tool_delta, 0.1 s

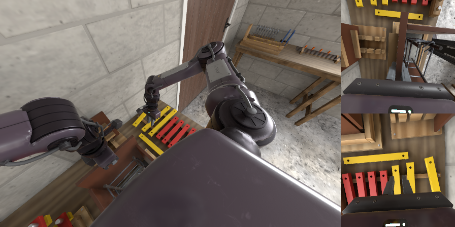R -130 641 402, -16 97 -20, -77 0 64, 21. L -222 454 118, -2 100 -3, 77 0 -64, 12. Base. Camera 756, 0 80 60, 100 0 0

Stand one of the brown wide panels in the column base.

R500500500 L505503500500498500488 B500500500
